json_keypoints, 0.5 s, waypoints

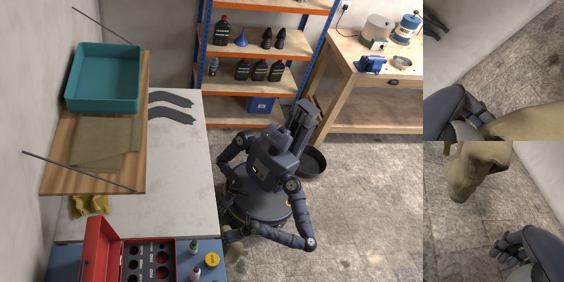R 324 -11 227, 0 1 -100, 96 27 0, 59, tips 15 10 124, 21 84 125, 4 84 125, -12 85 122, -27 87 109. L 505 208 359, 7 -4 -100, -87 49 -9, 4, tips 15 -38 124, 17 -58 125, 3 -56 125, -13 -52 122, -27 -52 109. Base. Camera 1316 750 2204, -47 -49 -73, -80 58 13
{"right": {"points": [323.9, -11.3, 346.8, 285.9, -21.4, 226.7, 362.2, 0.3, 226.9], "thumb": [15.0, 9.9, 124.4], "index": [21.0, 84.5, 125.3], "middle": [4.0, 84.0, 125.2], "ring": [-12.2, 85.4, 121.6], "little": [-27.2, 87.2, 109.5]}, "left": {"points": [496.3, 213.6, 478.3, 494.9, 214.1, 357.7, 515.5, 202.4, 359.7], "thumb": [15.4, -38.1, 123.7], "index": [17.3, -58.1, 125.4], "middle": [3.2, -55.5, 124.9], "ring": [-13.2, -52.0, 121.8], "little": [-27.2, -52.2, 109.5]}, "base": [0.0, 0.0, 0.000]}

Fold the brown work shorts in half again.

{"right": {"points": [323.9, -11.4, 346.9, 285.7, -21.5, 226.8, 362.3, 0.3, 227.0], "thumb": [15.1, 9.6, 124.4], "index": [21.0, 84.6, 125.2], "middle": [4.1, 84.0, 125.0], "ring": [-12.3, 85.9, 121.6]}, "left": {"points": [496.2, 213.6, 479.2, 496.4, 213.2, 358.7, 513.7, 203.3, 360.5], "thumb": [19.4, -69.8, 107.3], "index": [19.6, -37.5, 116.6], "middle": [4.3, -46.5, 120.5], "ring": [-12.9, -50.5, 121.1]}, "base": [-0.1, 0.0, 0.000]}
